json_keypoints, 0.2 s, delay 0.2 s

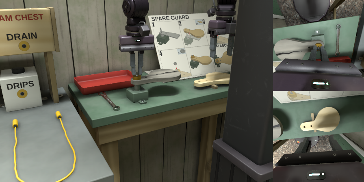R 331 -276 137, 0 0 -100, 1 -100 0, 70. L 361 59 103, 0 0 -100, 19 98 0, 12. Base. Camera -378 377 330, 86 -37 -35, -40 -92 -2
{"right": {"points": [330.9, -276.0, 256.6, 331.0, -230.8, 136.7, 331.6, -320.8, 136.5]}, "left": {"points": [360.7, 59.7, 222.9, 363.9, 75.2, 102.9, 357.7, 43.5, 103.0]}, "base": [0.0, 0.0, 0.000]}

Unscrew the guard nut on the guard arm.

{"right": {"points": [330.8, -275.4, 256.8, 331.0, -230.2, 136.9, 331.5, -320.2, 136.8]}, "left": {"points": [360.5, 60.7, 222.3, 354.6, 68.3, 102.3, 367.1, 52.4, 102.3]}, "base": [0.1, 0.0, 0.000]}
